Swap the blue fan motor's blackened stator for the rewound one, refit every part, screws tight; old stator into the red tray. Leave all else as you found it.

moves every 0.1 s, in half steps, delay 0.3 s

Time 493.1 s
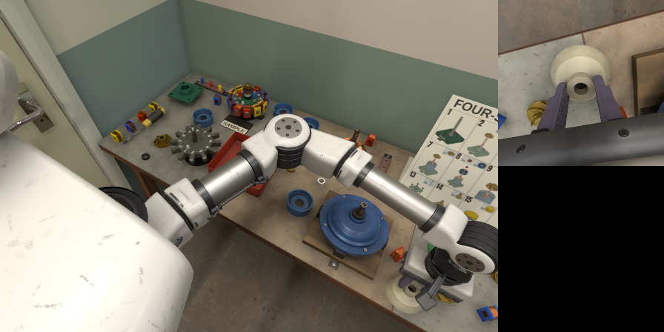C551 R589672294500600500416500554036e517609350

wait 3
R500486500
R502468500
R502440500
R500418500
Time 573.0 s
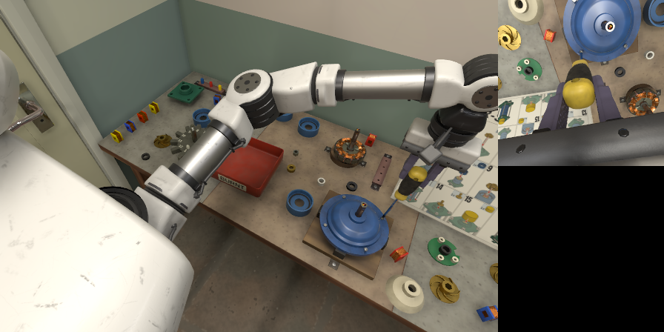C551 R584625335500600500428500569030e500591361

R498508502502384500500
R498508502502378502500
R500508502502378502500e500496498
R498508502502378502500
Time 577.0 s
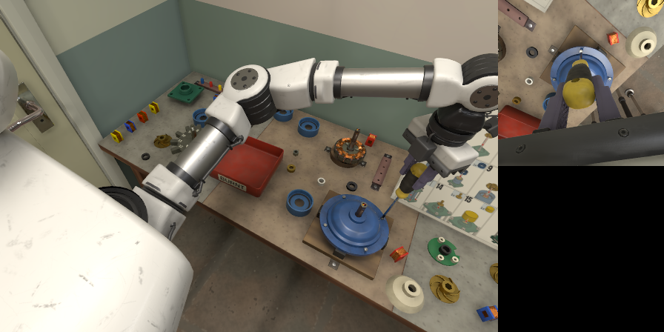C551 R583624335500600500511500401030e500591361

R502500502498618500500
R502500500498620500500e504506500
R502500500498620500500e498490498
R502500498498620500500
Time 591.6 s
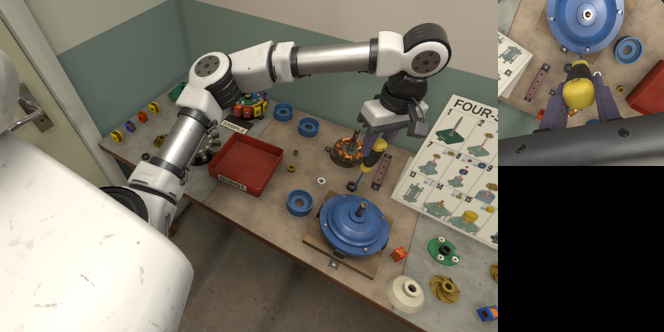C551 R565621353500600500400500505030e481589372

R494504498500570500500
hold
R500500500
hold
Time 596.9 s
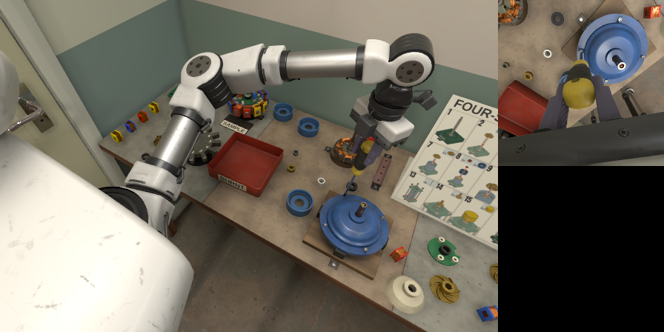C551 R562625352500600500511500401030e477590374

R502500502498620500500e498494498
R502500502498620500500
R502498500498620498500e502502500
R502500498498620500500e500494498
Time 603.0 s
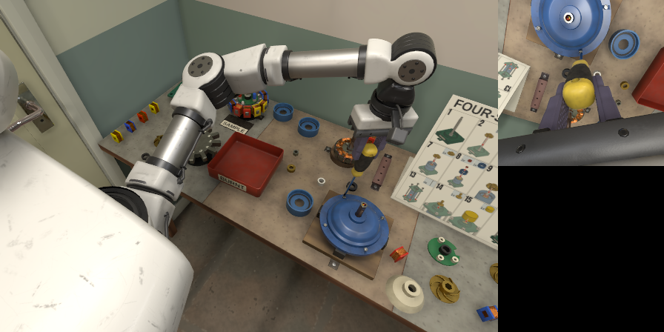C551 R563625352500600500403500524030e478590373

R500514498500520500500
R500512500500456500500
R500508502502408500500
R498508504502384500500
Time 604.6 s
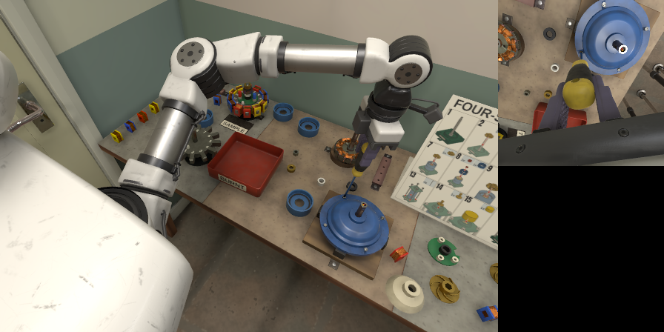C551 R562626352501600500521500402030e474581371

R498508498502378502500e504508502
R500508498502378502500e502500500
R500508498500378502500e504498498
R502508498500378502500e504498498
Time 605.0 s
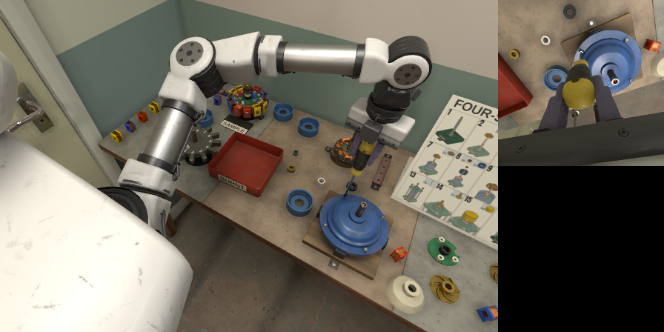C551 R562626351501600500588499452030e474581371

R502508500500378502500e506506500
R502506500500378502500e504494496
R502506500500386502500
R502506500500426502500
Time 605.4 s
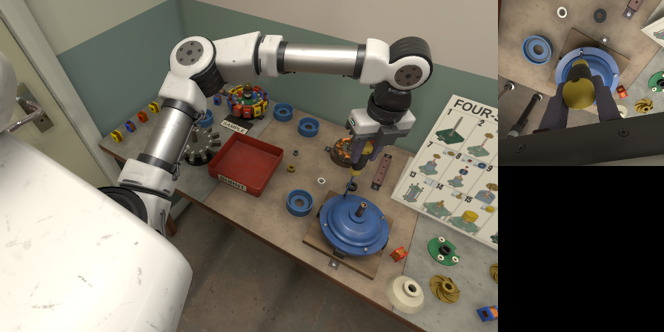C551 R562626351500600500594499534030e474581371

R500506500500468502500
hold
hold
R500500500
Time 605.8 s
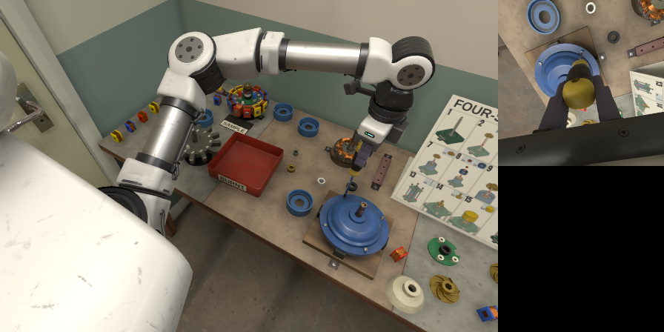C551 R563626351500600500562500578030e474578369

R502494500500508502500
R500492498500548500500
R498492498500590500500
R496496500498612500500
R498500502498618500500
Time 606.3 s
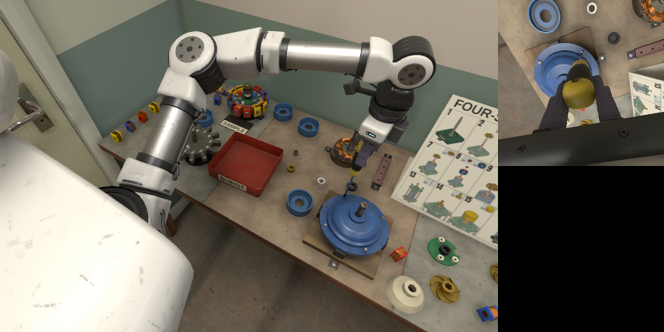C551 R563625351499600500567500575030e475578369

R498502502498620500500e507536513
R498500502498620500500
R500500502498620500500
R500500500498620500500
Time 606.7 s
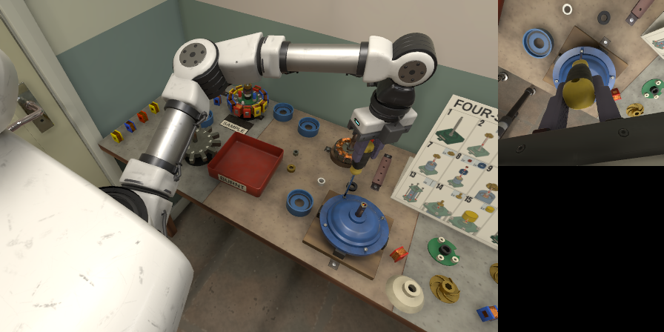C551 R562624351500600500600500504030e476584372

R500500500500620500500
R500500502498620498500e500502502
R500500502498618500500
R500500502498618500500e496492498
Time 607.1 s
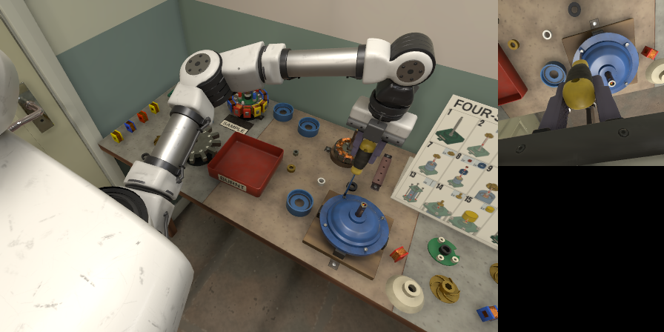C551 R562624351499600500560500420030e478590373

R502500502498620500500
R502500502498620500500e502504500
R502500500498620500500e500494498
R502500500498620500500
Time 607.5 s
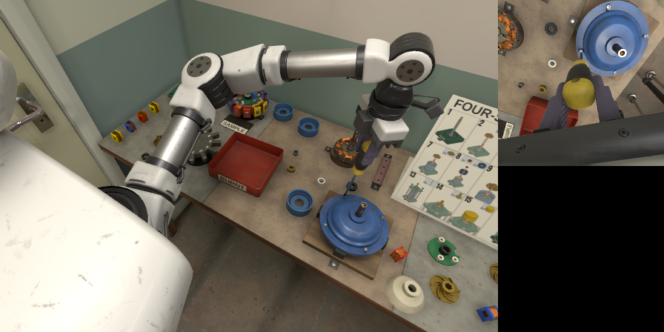C551 R562624352499600500480500402030e477590373

R502498502498620500500e500508502
R502500500498620498500e500492498
R502500500498618500500
R502500498500618500500
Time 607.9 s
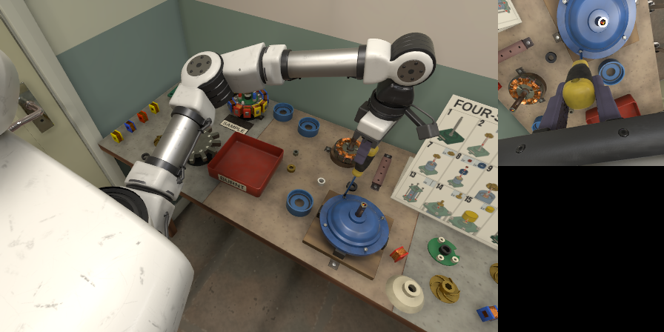C551 R563624352500600500418499443030e478590373

R502502498498620500500e502502500
R500504498498612500500
R500506500500572500500e498498500
R500514500500522500500
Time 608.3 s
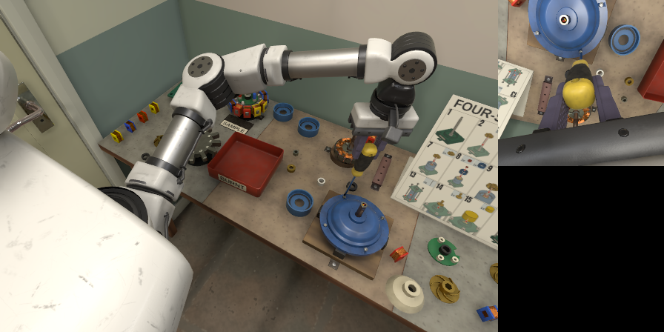C551 R563624352500600500403500524030e478590373

R500512502500458500500
R500508502502408500500
R500508502502384500500
R498508502502380500500
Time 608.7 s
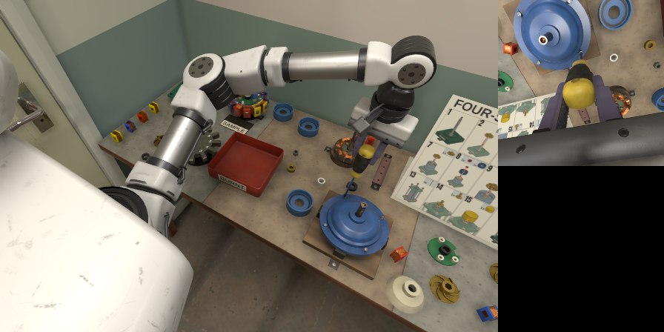C551 R563626352500600500419500559030e478590373

R498508502502378500500e492488497
R498508502502378500500
R498508502502378502500
R498508500502378500500
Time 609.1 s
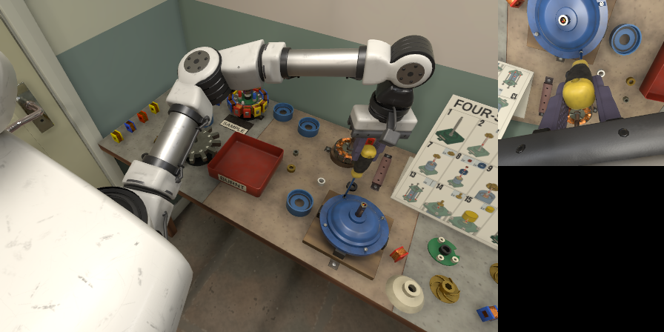C551 R563626352500600500401500483030e476585372

R498508500502378500500e494490498
R498508500502378502500e498498500
R498508500500378502500e502508504
R498508498502378502500e500504502
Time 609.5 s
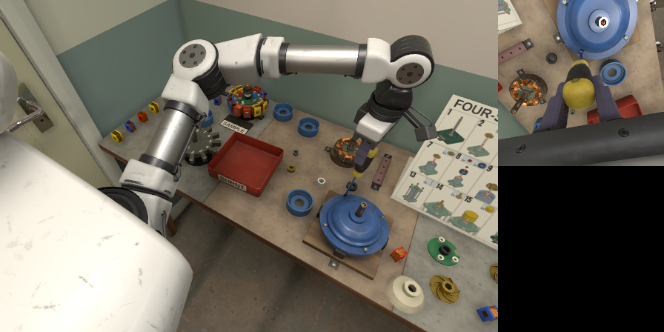C551 R562626352500600500448500414030e474581371

R498508498502378502500e500502500
R500508498500378502500e500502500
R500508498500378502500e500500500
R500508498500378502500e502506502
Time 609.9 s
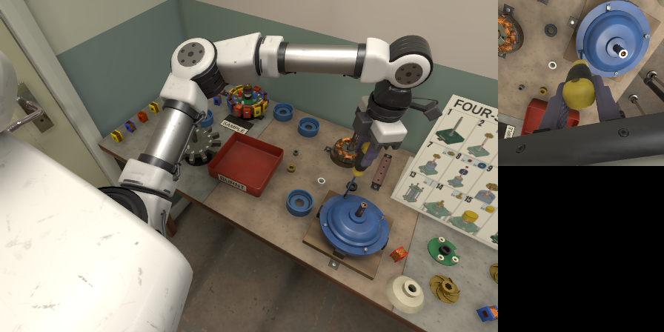C551 R562626352500600500541500409030e475581371

R500508498502378502500e502498498
R502508498500378502500e502496498
R502508498500378502500e504508502
R502508498500378502500e504508502
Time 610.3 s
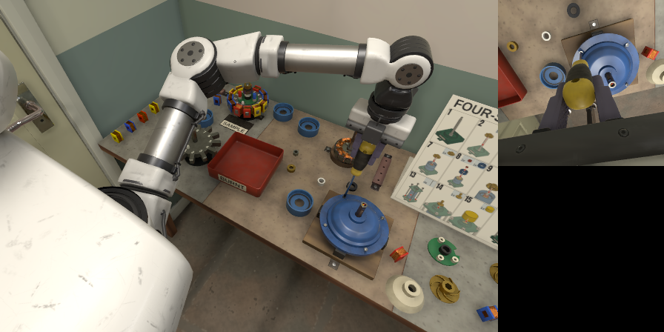C551 R562626351500600500596500471030e475581371

R502508500500378500500e500492496
R502508500500386500500e497478492
R502508500500426500500
R502508500500468502500
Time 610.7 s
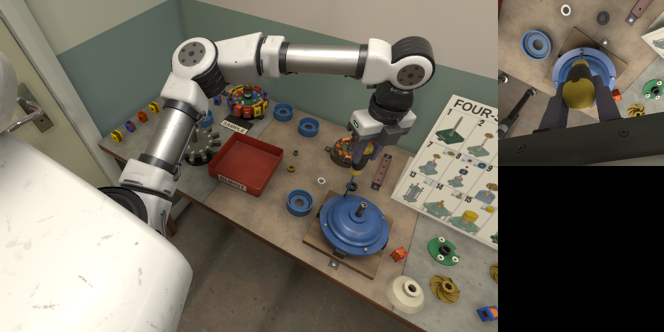C551 R563626351500600500584500554030e475580370

hold
R500508500500498500500
hold
hold
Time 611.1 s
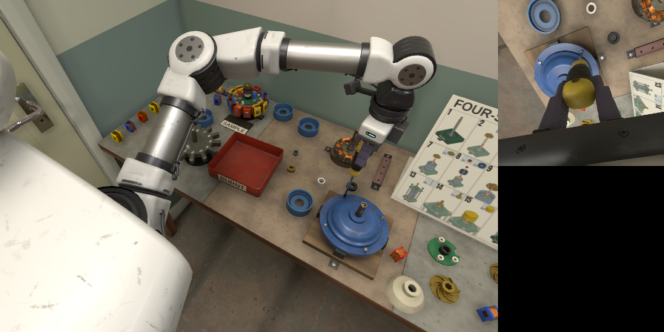C551 R563626351500600500562500578030e475577369

R500500500
R500494500500508500500
R498492500498546500500
R498492500498590500500
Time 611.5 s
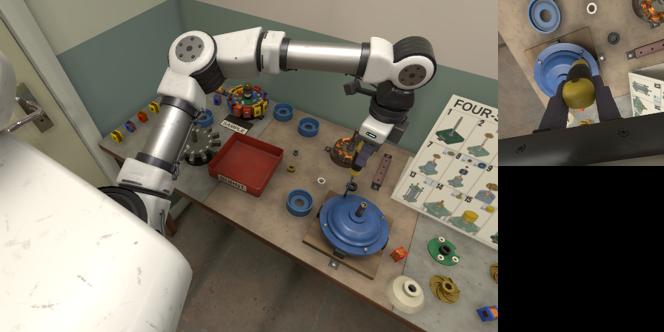C551 R563626351500600500562500578030e475577369

R498498500498614500500
R498500500500620500500
R498500500500620500500e507536513
R498500500498618500500
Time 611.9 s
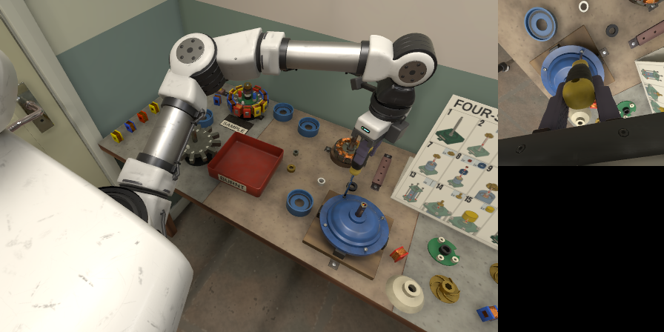C551 R563624351500600500593500535030e475581371

R500500502498618500500
R500500502498620500500
R498500502498620500500e504516504
R500500502498620500500e500502500
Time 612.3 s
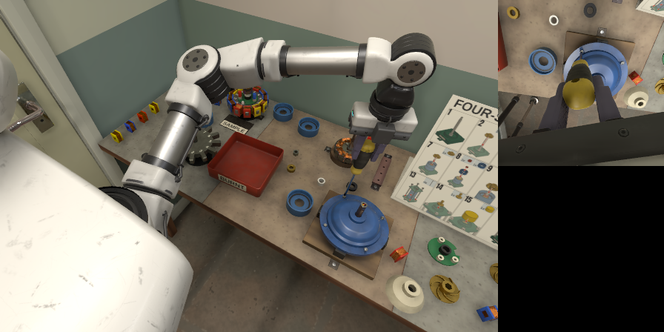C551 R562624351500600500593500463030e477588373

R500500502500620500500
R502500502498620500500e498500500
R502500502498620500500e498496500
R502500502498618500500
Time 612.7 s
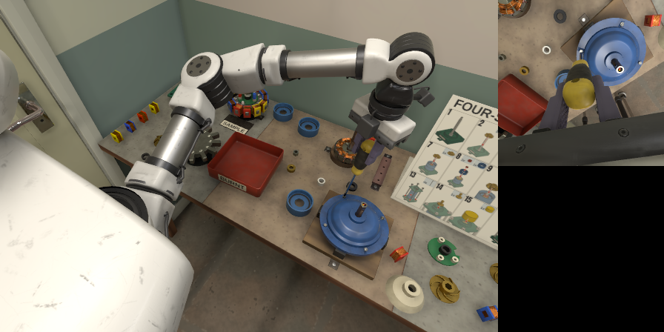C551 R562624352499600500532500405030e477590373

R502500500498618498500e500498500
R502500500498620500500e500496498
R502498500498620500500
R502500500498620500500e502498498
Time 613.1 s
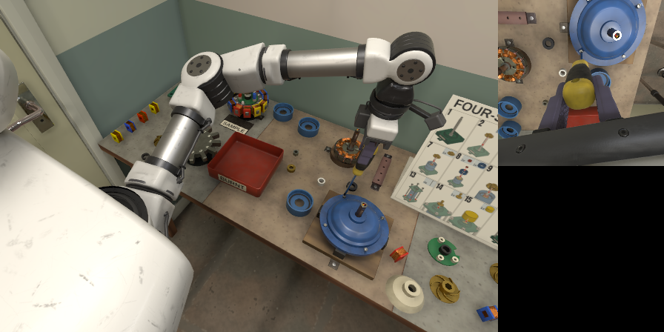C551 R562624352500600500450500413030e478590373

R502502500498620500500
R500500500500620500500e502504500
R502500498498620500500e500494498
R502502498498612500500
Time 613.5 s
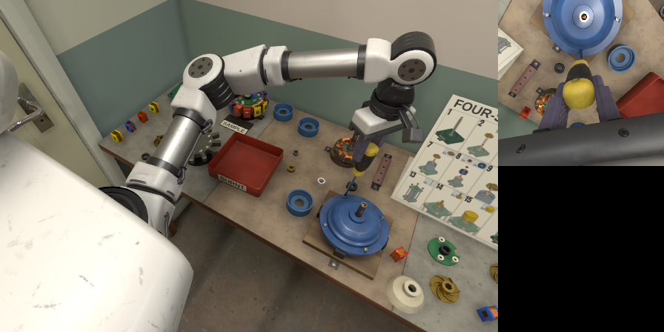C551 R563624352500600500400500492030e478590373

R500508498500572500500
R500514500500520500500
R500512502500458500500
R498508502500408500500
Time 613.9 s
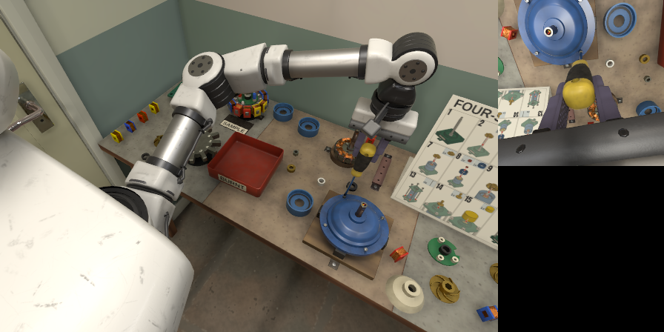C551 R563625352500600500419500558030e478590373

R498508502502384500500e488470493
R500508502502378502500e490474493
R498508502502378502500e494484496
R498508502502378500500
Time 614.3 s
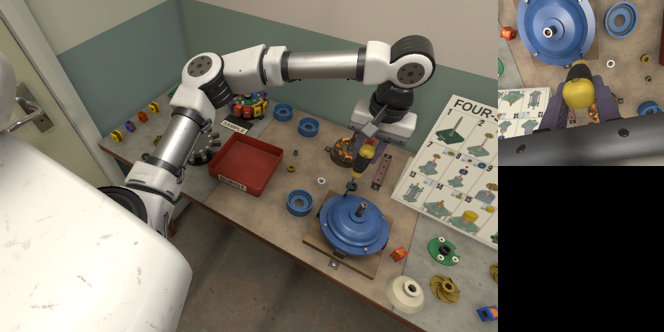C551 R563625352500600500401500515030e477587373

R498508502502378500500
R498508502502378500500
R498508500502378502500e496494498
R498508500502378502500e498498500
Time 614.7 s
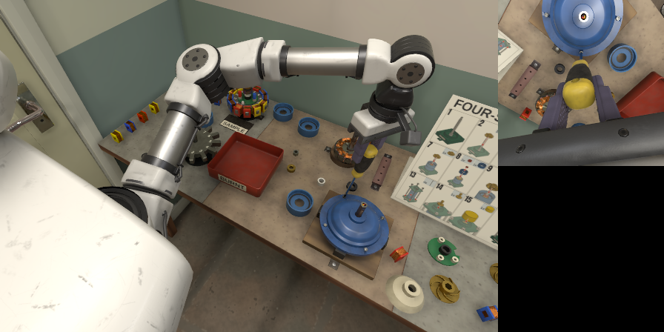C551 R563625352500600500418500443030e475583372

R498508500502378502500e500506502
R498508498502378500500e498498500
R498508498502378502500e500502500
R500508498500378502500e500504502
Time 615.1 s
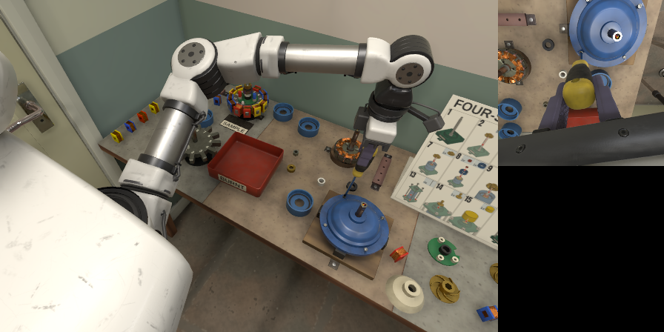C551 R562625352500600500489500401030e475581371

R500508498500378502500e500500500
R500508498500378502500e502504502
R500508498500378502500e502502500
R500508498500378502500e502500498
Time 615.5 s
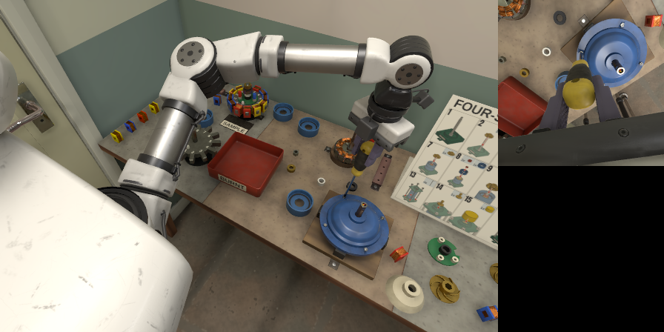C551 R562625351500600500568500426030e474581371

R502508498500378502500e504510502
R502508498500378502500e506504500
R502508500500378502500e500488494
R502508500500386500500e497476490
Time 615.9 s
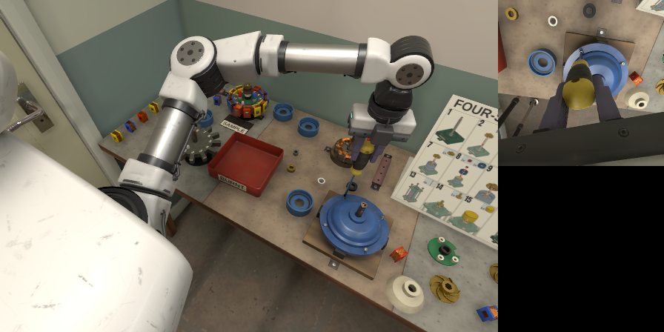C551 R562625351500600500600500503030e475581371

R502508500500426500500
R502508500500468500500
hold
hold
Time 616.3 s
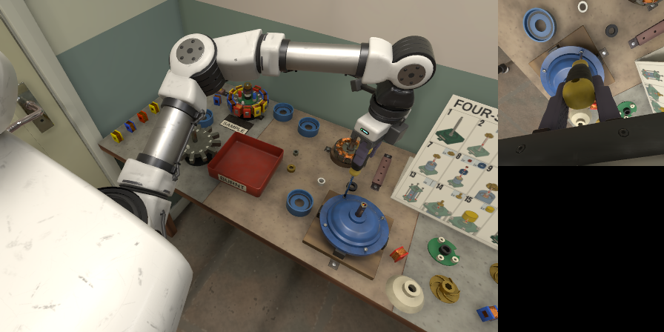C551 R563625351500600500567500574030e474577369

R500500500
R498492500498508500500
R498490500498548500500
R496492500500590500500
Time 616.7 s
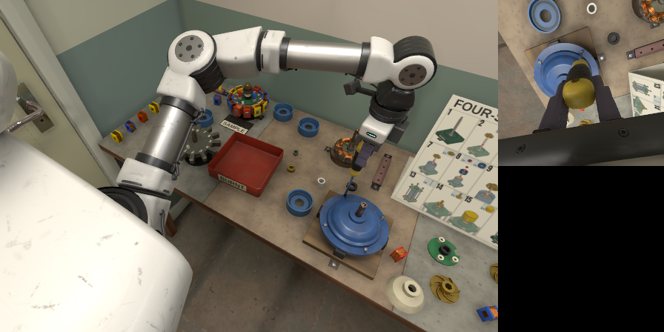C551 R563625351500600500562500578030e474577369

R498498500500614500500
R498500502498618500500
R498500502498618500500
R498502502500618500500e509536513
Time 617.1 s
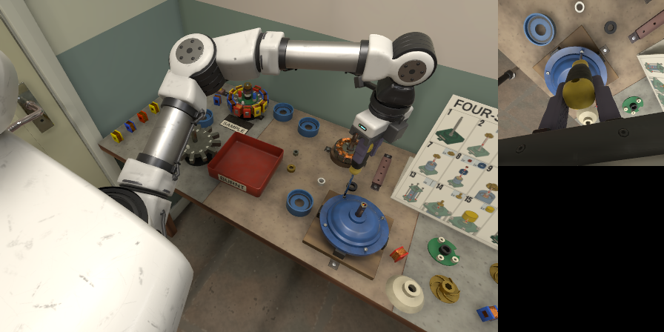C551 R562624351500600500594500535030e475580371

R500502500500620500500
R500500502498620500500
R500500504498620500500e504516504
R500500502498620500500e500500500
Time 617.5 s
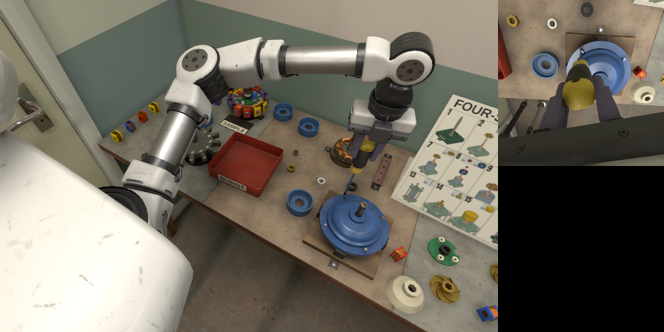C551 R562624352500600500583500444030e476587373

R500500502498620500500
R502500502498620500500e502498498
R502500502498620500500e500496498
R502500500500620500500
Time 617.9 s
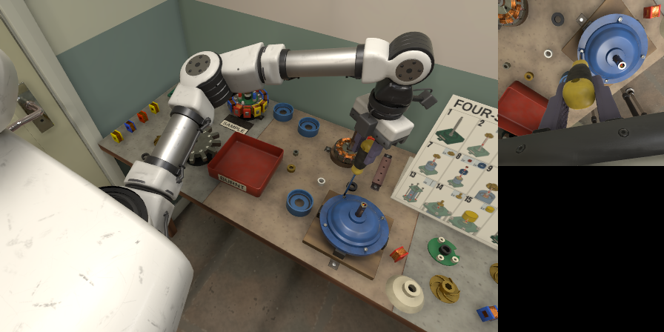C551 R562624352500600500511500401030e477589374

R502498500498618498500e502500500
R504500500498618500500e500498498
R502500500498620500500
R502500498498620500500e502498498
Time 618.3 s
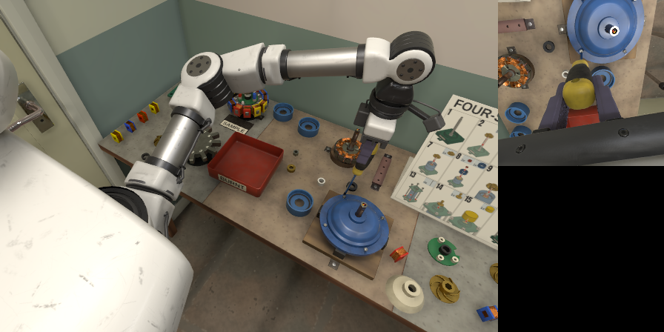C551 R562624352500600500433500426030e477590373

R502500500498620500500
R502498500500620500500e504504500
R502502498500620500500e500494498
R502504496498612500500
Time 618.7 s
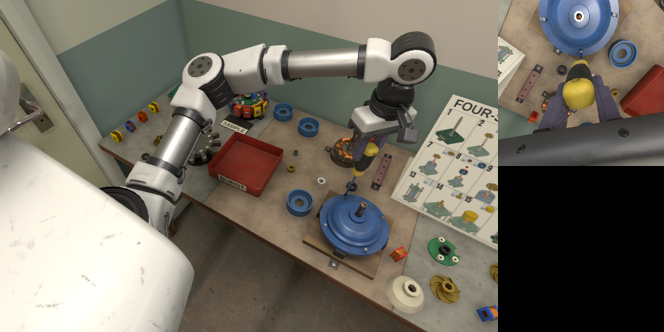C551 R563624352500600500400500492030e478590373

R500508498498572500500
R500514500500522500500
R498512502500460500500e492490499
R500508502502416500500
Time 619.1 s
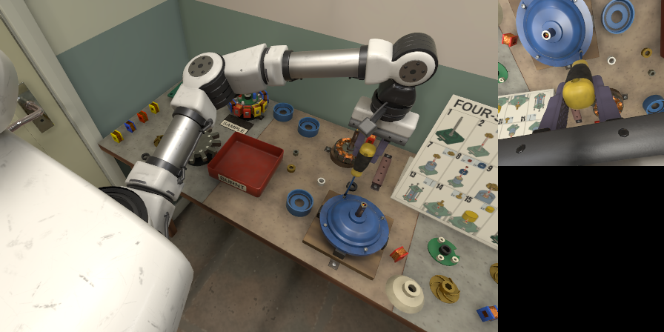C551 R563625352500600500421500562030e478591373

R500508504502394500500
R500508504502390500500
R498508504502388500500e492488497
R498508502502388500500e494490498
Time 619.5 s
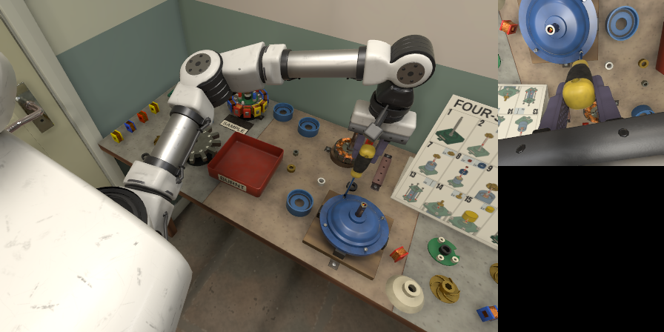C551 R563625352500600500402500519030e477587373

R498508502502388500500
R498508502502394502500
R498508502502430502500
hold
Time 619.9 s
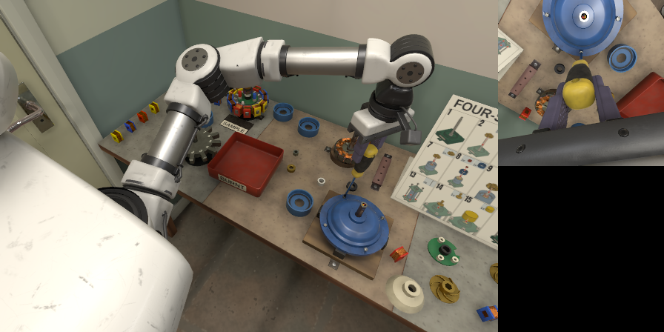C551 R563625352500600500423500437030e475584372

hold
hold
R500504502
R500500502
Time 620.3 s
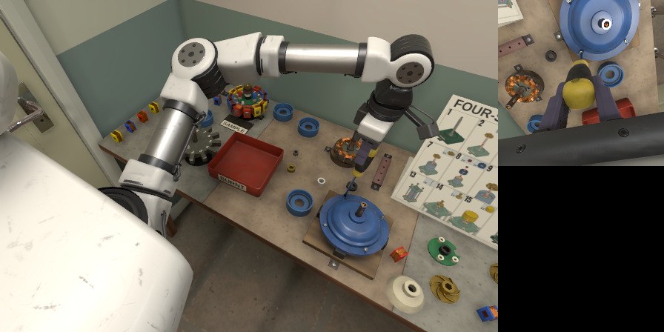C551 R563625352500600500437500422030e475581371

R500496502
R498492502
R498490502
R500490500500506500500
R502494498498542500500
